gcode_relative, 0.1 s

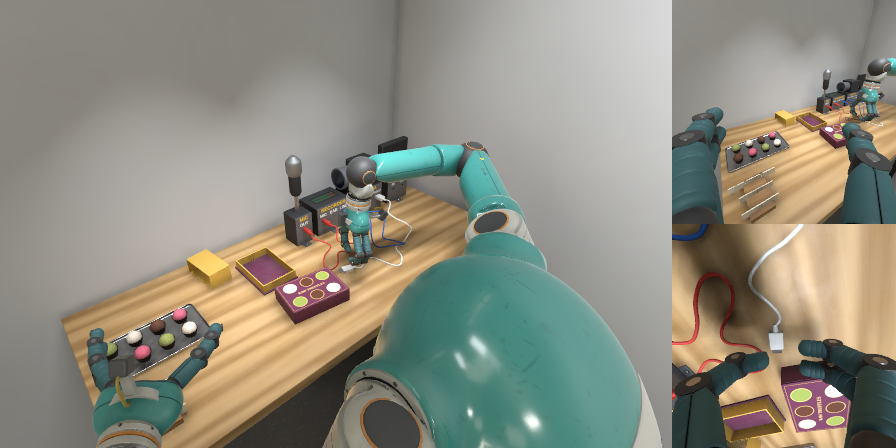R 427 -224 49, 5 10 -99, -88 47 0, 28, tips 0 -23 129, 12 22 130, -12 22 130. L 358 301 257, 77 -63 -7, -64 -77 -8, 126, tips 0 75 145, 12 -74 147, -12 -74 147. Base. Camera -73 439 669, 54 -65 -53, -78 -63 -2

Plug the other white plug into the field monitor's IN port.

T1 G91 G1 X-0.4 Y0.6 Z-5.5 A0.0 B0.0 C0.0 S28.4
